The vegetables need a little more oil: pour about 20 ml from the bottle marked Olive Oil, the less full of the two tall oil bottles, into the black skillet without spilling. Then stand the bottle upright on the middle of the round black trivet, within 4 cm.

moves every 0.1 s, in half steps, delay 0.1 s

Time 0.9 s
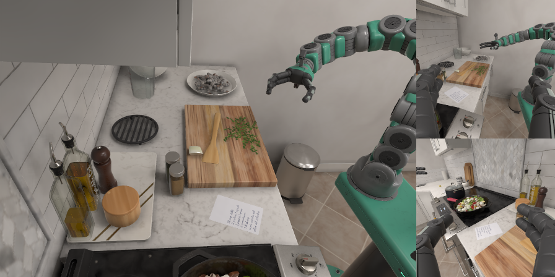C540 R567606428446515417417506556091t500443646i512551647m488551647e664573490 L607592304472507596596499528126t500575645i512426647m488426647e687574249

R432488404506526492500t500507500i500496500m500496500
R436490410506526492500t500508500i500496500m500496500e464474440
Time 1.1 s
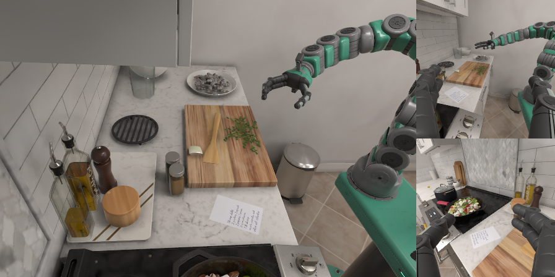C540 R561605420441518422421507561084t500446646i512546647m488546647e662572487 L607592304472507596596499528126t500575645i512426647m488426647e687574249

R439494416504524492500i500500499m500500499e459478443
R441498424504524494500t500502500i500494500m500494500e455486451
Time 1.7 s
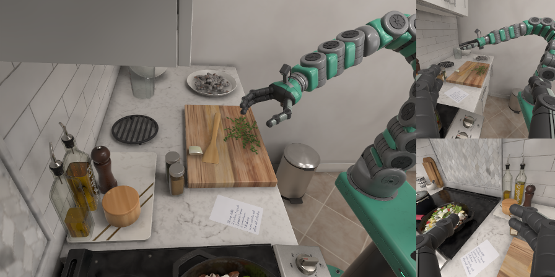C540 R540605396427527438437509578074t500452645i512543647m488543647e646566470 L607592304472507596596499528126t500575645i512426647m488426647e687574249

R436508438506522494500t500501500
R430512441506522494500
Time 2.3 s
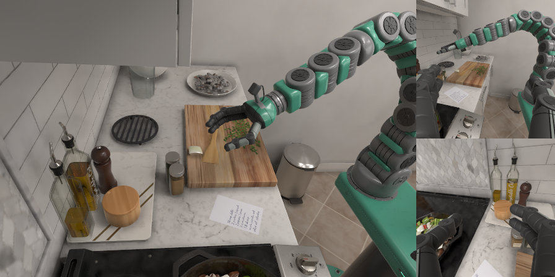C540 R516609377417537458458508590072t500455645i512544647m488544647e622561446 L607592304472507596596499528126t500575645i512426647m488426647e687574249

R400528436506528494500e425498353
R400526438506526494500e422518369
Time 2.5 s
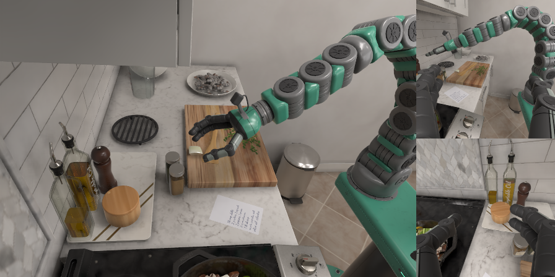C540 R502613369414541469469507595072t500455645i512544647m488544647e610558421 L607592304472507596596499528126t500575645i512426647m488426647e687574249

R401528442506526494500e419534387
R405532444506526494500
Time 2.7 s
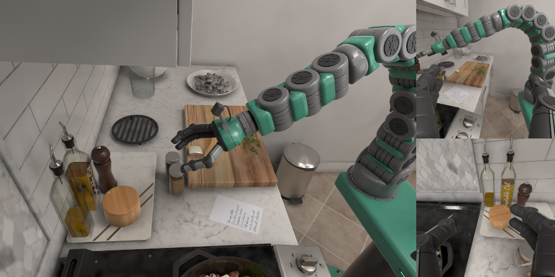C540 R491616363413544478478505597072t500455645i512544647m488544647e601562410 L607592304472507596596499529126t500575645i512426647m488426647e687574249

R407528446506524494500
R417526453504522496500
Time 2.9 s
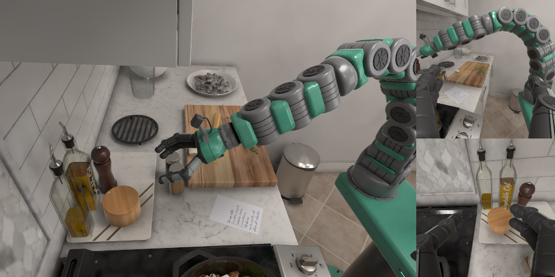C540 R481620358413548486486504599072t500455645i512544647m488544647e593567400 L607592304472507596596499529126t500575645i512426647m488426647e687574249

R426528461504520496500
R432528468504518496500
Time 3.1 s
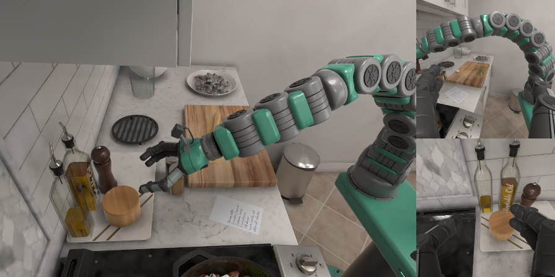C540 R475622355413549491492503600072t500455645i512544647m488544647e590570395 L607592304472507596596499529126t500575645i512426647m488426647e687574249

R434526470504516498500
R433530478504512500500
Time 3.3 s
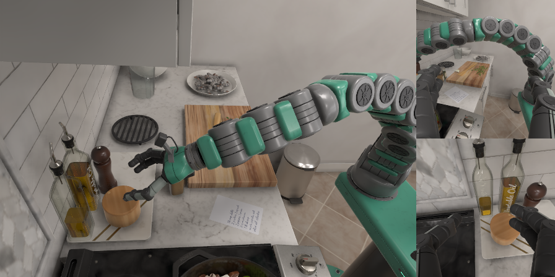C540 R468625352414552497497502600072t500455645i512544647m488544647e584577385 L607592304472507596596499529126t500575645i512426647m488426647e687574249

R435534482504510500500e452560437
R449530487
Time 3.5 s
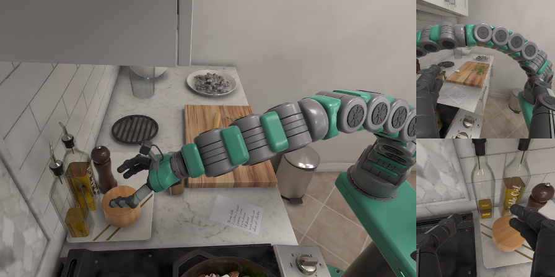C540 R461629350415552501501500600072t500455645i512544647m488544647e580584376 L607592304472507596596499528126t500575645i512426647m488426647e687574249

R466524492
R484510497 L500500500
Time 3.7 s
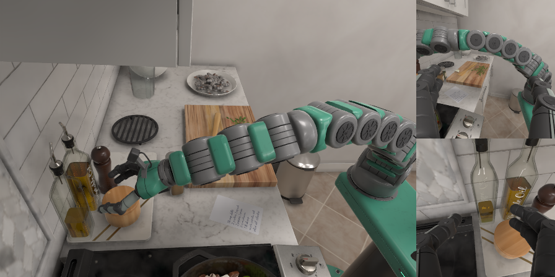C540 R456632348415553503503500600072t500455645i512544647m488544647e575589371 L607592303472507596596499529126t500575645i512426647m488426647e687574249

R494500500
hold
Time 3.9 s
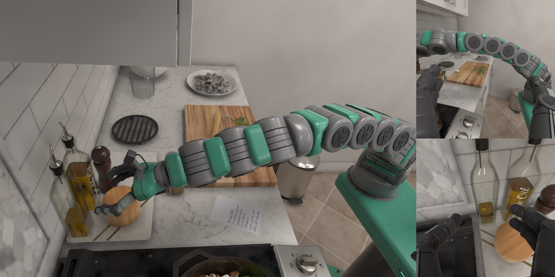C540 R455633349415552503503500600072t500455645i512544647m488544647e573591370 L607592304472507596596499528126t500575645i512426647m488426647e687574249

R500500500
R498502500t500503500i500497500m500497500 L500500500
R490508501500500504500t500506500i500496500m500496500
R482516505500502506500t500501500i500499500m500499500
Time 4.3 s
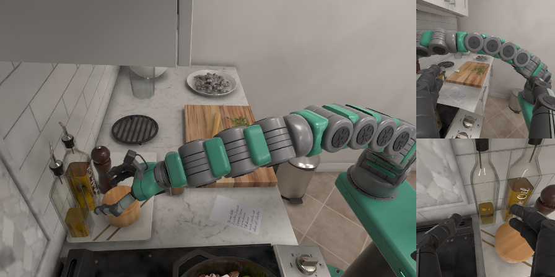C540 R455633349415552503503500600071t500456645i512544647m488544647e573591370 L607592304472507596596499528126t500575645i512426647m488426647e687574249

R470524506499502508500t500504500i500497500m500497500
R459530507499504510500t500499500i500499500m500499500
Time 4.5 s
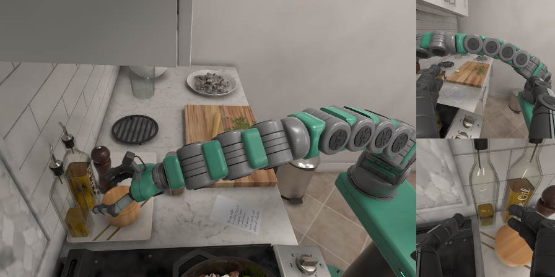C540 R453634349413550504504500600066t500459645i512541647m488541647e572594370 L607592304472507596596499528126t500575645i512426647m488426647e687574249

R455534507501504510500
R454528503501504510500t500499500
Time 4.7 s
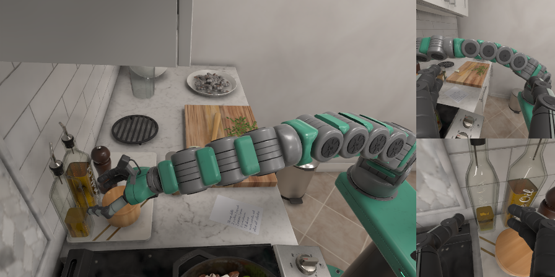C540 R449638350412547505505500600064t500459645i512541647m488541647e569599369 L607592304472507596596499528126t500575645i512426647m488426647e687574249

R450526501501504508500
R452522495
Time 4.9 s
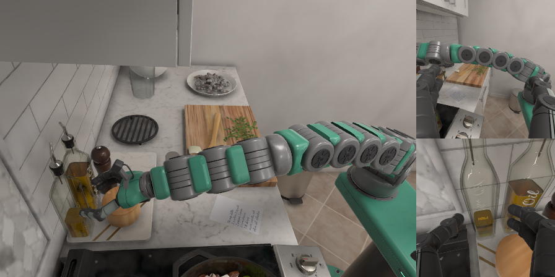C540 R443641351411544506507500600065t500458645i512541647m488541647e566606367 L607592304472507596596499528126t500575645i512426647m488426647e687574249

R458520495
R468514496
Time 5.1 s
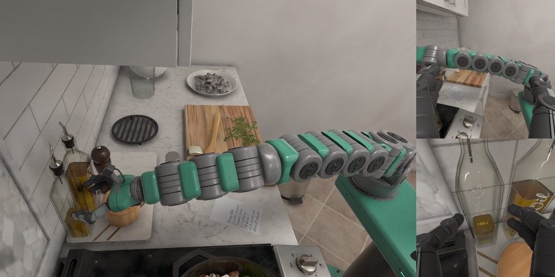C540 R437644350410543507508499600065t500458645i512541647m488541647e559615365 L607592304472507596596499529126t500575645i512426647m488426647e687574249

R476512498
R484506499
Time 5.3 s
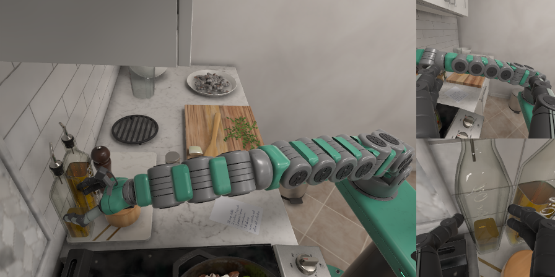C540 R435645350410543507508499600065t500458645i512541647m488541647e557618366 L607592304472507596596499529126t500575645i512426647m488426647e687574249

R492506497500498502500
hold
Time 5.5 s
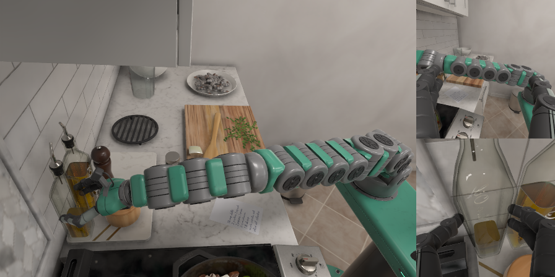C540 R433646349410543507508500600065t500458645i512541647m488541647e555622366 L607592304472507596596499528126t500575645i512426647m488426647e687574249

hold
hold
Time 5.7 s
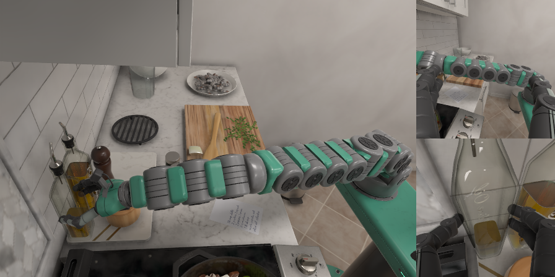C540 R433646349410542507507500600065t500458645i512541647m488541647e555622366 L607592304472507596596499528126t500575645i512426647m488426647e687574249

Rt500504500i500496500m500496500
R500500500t500505500i500495500m500495500
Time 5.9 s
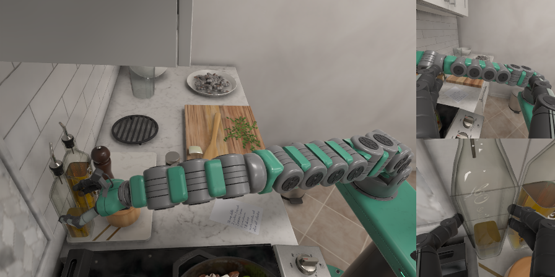C540 R433646350410542507507500600064t500459645i512540647m488540647e555622366 L607592304472507596596499528126t500575645i512426647m488426647e687574249

Rt500505500i500495500m500495500
Rt500505500i500495500m500495500
